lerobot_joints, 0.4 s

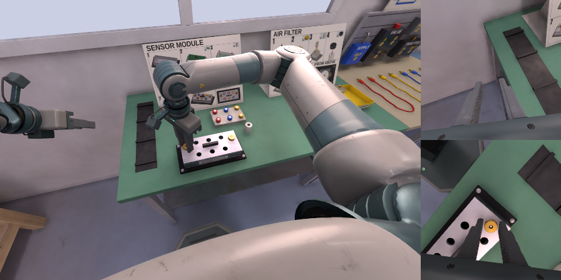R joints 86 20 -84 122 -92 96 -21, 453 -23 916, 0 0 -100, 85 53 0, 32. L joints 65 65 -57 133 -119 80 51, 588 299 981, 60 -14 -79, -23 -97 1, 34. Torso joints 656. Camera 126 -19 1372, 57 -17 -80, -28 -96 0
{"right_j1.pos": 85.5, "right_j2.pos": 20.5, "right_j3.pos": -84.0, "right_j4.pos": 122.1, "right_j5.pos": -91.7, "right_j6.pos": 96.0, "right_j7.pos": -20.8, "right_grip.pos": 25, "left_j1.pos": 65.4, "left_j2.pos": 65.1, "left_j3.pos": -56.7, "left_j4.pos": 133.3, "left_j5.pos": -119.4, "left_j6.pos": 80.3, "left_j7.pos": 50.9, "left_grip.pos": 26, "t1.pos": 655.8}

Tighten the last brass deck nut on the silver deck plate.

{"right_j1.pos": 86.2, "right_j2.pos": 20.6, "right_j3.pos": -84.7, "right_j4.pos": 121.9, "right_j5.pos": -91.2, "right_j6.pos": 95.0, "right_j7.pos": -76.2, "right_grip.pos": 25, "left_j1.pos": 65.4, "left_j2.pos": 65.1, "left_j3.pos": -56.7, "left_j4.pos": 133.3, "left_j5.pos": -119.4, "left_j6.pos": 80.3, "left_j7.pos": 50.9, "left_grip.pos": 26, "t1.pos": 655.9}
